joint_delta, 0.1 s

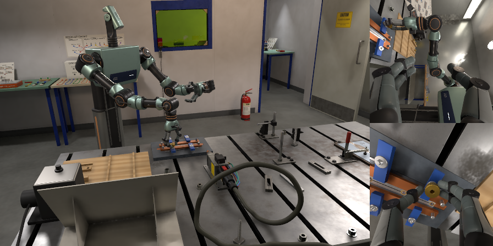R joints 47 -12 47 -8 -95 109, 635 -122 70, 0 0 -100, -19 -98 1, 29, tips 0 -24 145, 12 21 146, -12 24 146. L joints 30 19 74 107 -99 100, 546 145 295, -6 -100 -4, -7 -3 100, 64, tips 0 41 146, 12 -40 147, -12 -40 147. Torso joints 774. Base. Camera 1571 -1183 707, -58 74 -34, 79 61 -4

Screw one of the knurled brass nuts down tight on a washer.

R497499508497497210501t500500500i500499500m500499500 L500500500500500500499t500499500i500500500m500500500 B500500500
